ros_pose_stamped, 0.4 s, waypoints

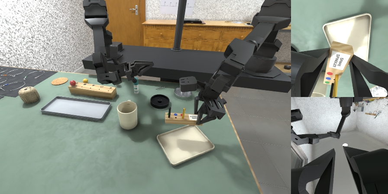R 407 -74 232, -40 88 26, -91 -37 -17, 17. L 538 131 99, 5 -24 -97, 99 15 1, 35. Camera 913 41 443, -78 -21 -59, -26 97 0
right_pose: {position: {x: 0.4071, y: -0.0736, z: 0.2325}, orientation: {x: -0.538, y: 0.280, z: 0.629, w: 0.486}}
right_gripper: {position: 0.0167}
left_pose: {position: {x: 0.5376, y: 0.1307, z: 0.0987}, orientation: {x: 0.649, y: 0.751, z: -0.075, w: 0.098}}
left_gripper: {position: 0.0354}

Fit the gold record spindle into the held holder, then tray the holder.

right_pose: {position: {x: 0.4086, y: -0.0785, z: 0.2378}, orientation: {x: -0.536, y: 0.280, z: 0.630, w: 0.487}}
left_pose: {position: {x: 0.5673, y: 0.1503, z: 0.0648}, orientation: {x: 0.590, y: 0.797, z: -0.083, w: 0.098}}
left_gripper: {position: 0.0305}
